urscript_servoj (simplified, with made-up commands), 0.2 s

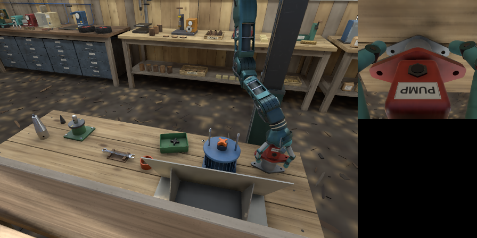R joints -118 13 72 28 -53 133, -158 352 70, 0 0 -100, 90 -43 0, 106, tips 0 -61 152, 53 31 152, -53 31 153. Torso joints 833. Base. Camera 3 1066 692, 29 -78 -56, -94 -34 -1
servoj([-2.0665, 0.2193, 1.2493, 0.4908, -0.9308, 2.3274])
rq_move(73)
set_thumb([0.000, -0.061, 0.152])
set_index([0.053, 0.031, 0.152])
set_middle([-0.053, 0.031, 0.153])
set_torso([0.833])
set_base([0.000, 0.000, 0.0000])

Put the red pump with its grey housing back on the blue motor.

servoj([-2.0663, 0.2183, 1.2500, 0.4916, -0.9295, 2.3258])
rq_move(75)
set_thumb([0.000, -0.058, 0.152])
set_index([0.051, 0.029, 0.152])
set_middle([-0.051, 0.030, 0.153])
set_base([0.000, 0.000, -0.0003])
